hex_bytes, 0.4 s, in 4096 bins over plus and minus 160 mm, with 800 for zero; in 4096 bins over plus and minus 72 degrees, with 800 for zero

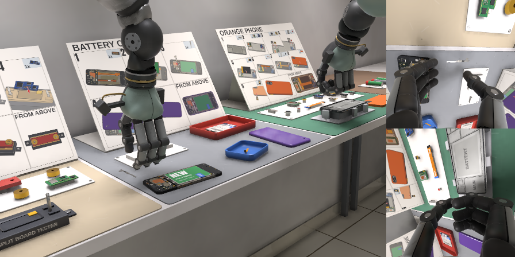R 367 225 1146, -20 86 46, 46 50 -74, 0, tips 0 0 145, 23 11 108, 0 11 108, -23 11 108. L -128 266 778, -14 98 13, -61 -19 77, 49, tips 0 35 145, 23 -33 146, 0 -33 147, -23 -33 146. Camera 318, -2 27 96, 100 6 0

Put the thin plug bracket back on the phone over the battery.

7FD7FC805800800800FFF8008008008008008008008008008008008008808F292A9127E37DF9C2800800800800800800800800800800800800
